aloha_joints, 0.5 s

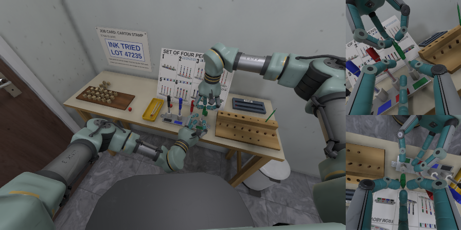R joints 94 33 -97 89 -119 102 153, 549 -178 139, 1 0 -100, 63 78 0, 15, tips 0 -16 132, 14 8 133, -13 8 132. L joints 64 7 -119 99 -16 -87 -129, 514 -148 84, 82 -57 1, -57 -82 0, 37, tips 0 26 147, 23 -13 147, -23 -13 147. Torso joints 362. Base. Camera 105 -5 594, 66 -3 -75, -5 -100 0
[1.116, 0.114, -2.075, 1.726, -0.282, -1.526, -2.254, 0.26, 0.000, 0.026, 0.147, 0.023, -0.013, 0.147, -0.023, -0.013, 0.147, 1.634, 0.570, -1.699, 1.555, -2.082, 1.781, 2.676, 0.11, 0.000, -0.016, 0.132, 0.014, 0.008, 0.133, -0.013, 0.008, 0.132, 0.362, 0.000, 0.000, 0.000]

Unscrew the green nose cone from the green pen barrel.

[1.116, 0.114, -2.075, 1.726, -0.282, -1.527, -2.254, 0.26, 0.000, 0.027, 0.146, 0.023, -0.013, 0.147, -0.023, -0.013, 0.147, 1.615, 0.571, -1.697, 1.555, -2.089, 1.769, 2.696, 0.03, 0.000, -0.011, 0.132, 0.009, 0.005, 0.133, -0.009, 0.006, 0.132, 0.362, 0.000, 0.000, 0.000]
